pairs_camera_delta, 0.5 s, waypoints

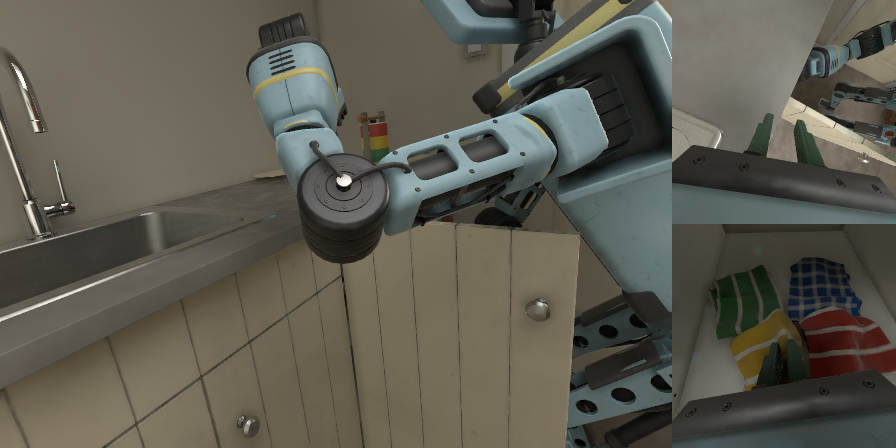R 46 197 1054, -49 57 65, 47 -46 76, 10. L -16 -128 669, 28 71 65, 92 -1 -39, 30. Base. Camera 1064, -12 -96 -26

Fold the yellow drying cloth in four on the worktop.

R: position x=+0 y=-8 z=-2 rotation rx=+6.4 ry=+0.1 rz=-3.3 grip=-5
